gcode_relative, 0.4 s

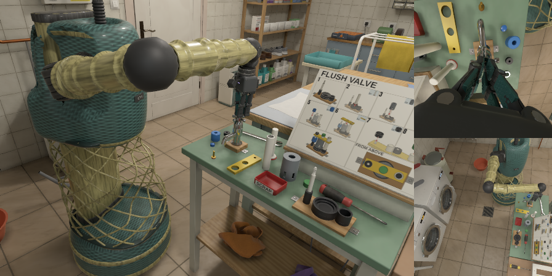R 626 78 161, 0 0 -100, -71 70 0, 8. Camera 880 -894 587, -33 81 -48, 92 40 3

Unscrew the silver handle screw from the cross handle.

G91 G1 X-3.8 Y2.2 Z0.2 A-0.1 B-0.2 C22.2 S5.5
